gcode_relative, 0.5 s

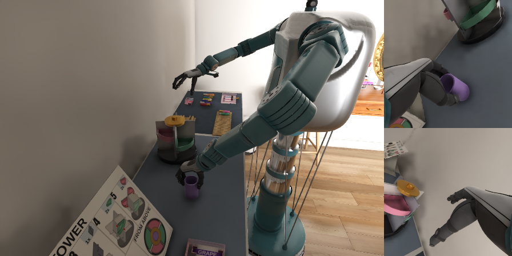R 542 -130 1072, 38 33 -87, 65 57 50, 96, tips 15 -13 123, 24 104 125, 7 106 126. L 417 343 861, 0 0 -100, -96 27 1, 47, tips 15 -16 124, 24 -78 125, 6 -78 125. Base. Camera 294 948 1465, 16 -85 -49, -98 -18 -2

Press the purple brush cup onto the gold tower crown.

T2 G91 G1 X2.8 Y-5.0 Z54.3 A-0.5 B-0.3 C-0.5 S31.9
T2 M100 (thumb) 0.3 -4.6 -1.2
T2 M100 (index) -0.1 2.1 -0.1
T2 M100 (middle) 0.0 2.2 -0.2
